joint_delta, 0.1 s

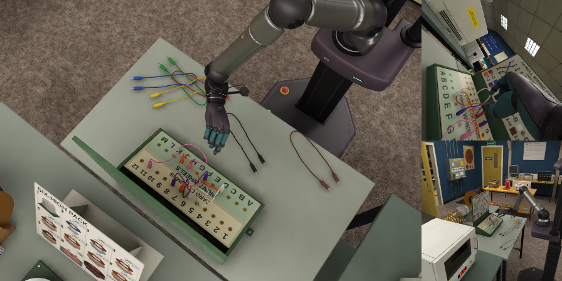R joints 30 56 -10 96 -74 -78 4, 608 -151 1015, 71 17 -68, 40 70 59, 10, tips 15 29 124, 15 65 125, 7 43 74, -10 40 66, -21 39 60. Torso joints 790. Base. Camera 910 75 2192, -25 -20 -95, -61 80 -1

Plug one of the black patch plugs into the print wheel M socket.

R483523464452351417368501t500500500i500501500m500500500r500500500l500500500 B500500500
